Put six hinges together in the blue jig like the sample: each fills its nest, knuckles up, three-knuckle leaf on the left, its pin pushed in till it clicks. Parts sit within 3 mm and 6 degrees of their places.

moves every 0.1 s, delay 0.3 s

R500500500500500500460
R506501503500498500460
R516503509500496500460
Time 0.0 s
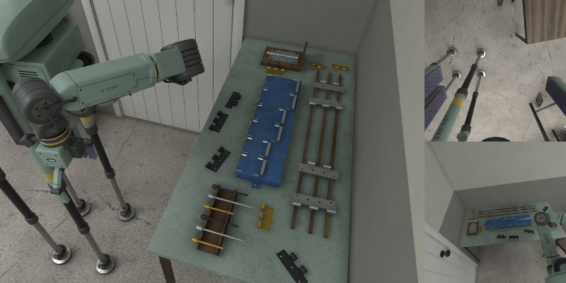C549 R415661363500600500484500401120e478620425

R528506518500494500460
R539508527500491500460
R544508532499489500460
R544507533499489500464e500512562
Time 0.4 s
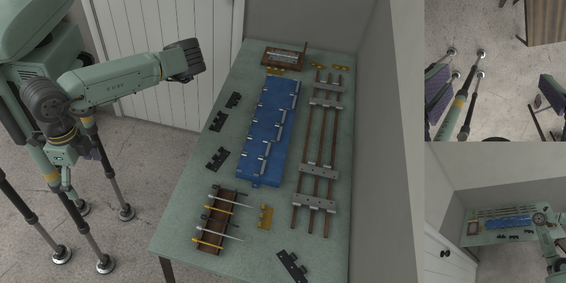C549 R421662367500600500489500401098e480623432

R544507534500489500500e493507565
R544507535500489499500e485501566
R544507535500489499500e481502562
R543507535500489500500e479505555
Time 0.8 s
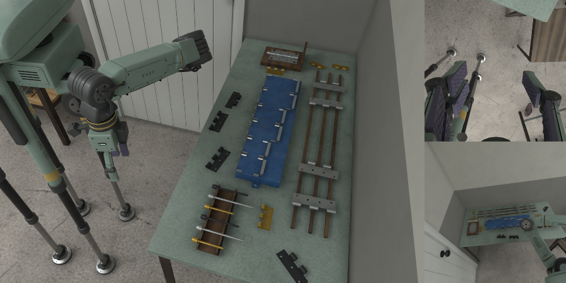C549 R438665379499600498503498400066e482629451

R539507539500488500500e473503555
R533506543500489499500e468501553
R530506546500489499500e461497552
R529507546500489499500e463503545
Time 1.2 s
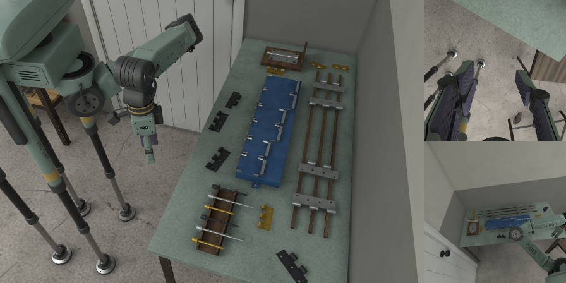C549 R456668394499600497520498402053e475632478

R529507546501489499500e462501540
R530507547500489500500e460500536
R530507548500489500500e464505530
R529507547500489499500e464502525
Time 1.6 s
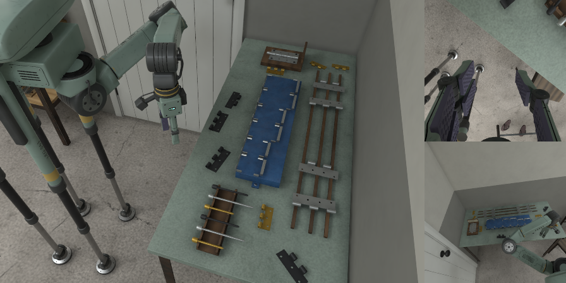C549 R471672416501600497537497407053e456633504

R529507547500489499500e465497520
R529506547500489499500e471501517
R530507547500488499500
R530508547500488499500
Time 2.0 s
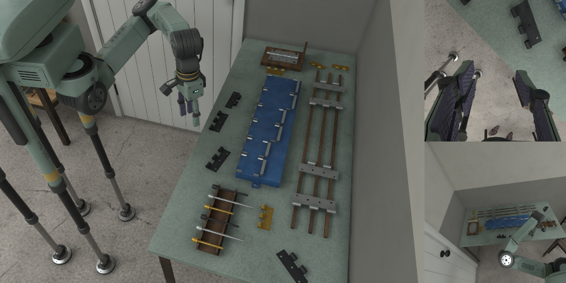C549 R482674433501600496550496414053e444634514

R530508547501489499500
R530508547501489499500
R531509547500489499500
R531508546500489499500
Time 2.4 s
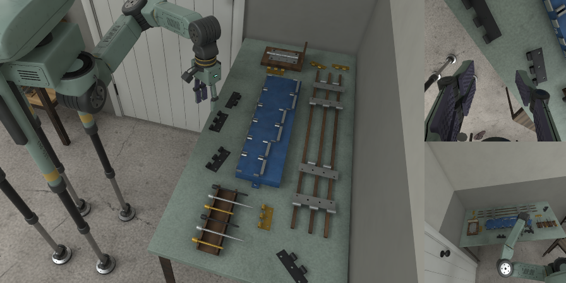C549 R494677453502600496564495423053e434637520

R532508546501488499500
R531508545501488499500
R531510546500489499500
R529511544500489499500
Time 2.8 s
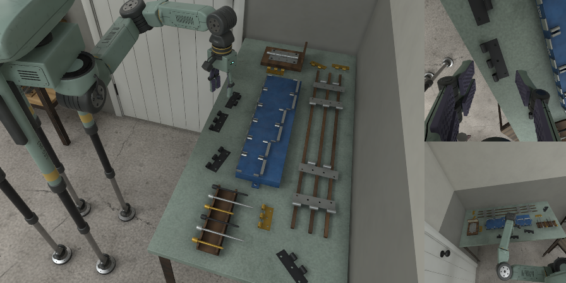C549 R509681476503600496577495436053e431641522

R523522538501489499500
R513536527501489499500
R504541516500490499500
R497532504500493498500
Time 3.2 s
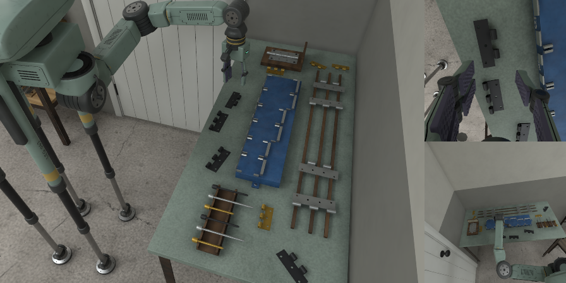C549 R519685493504600496585495448053e433643522

R495518497501496499500
R497507497
hold
hold
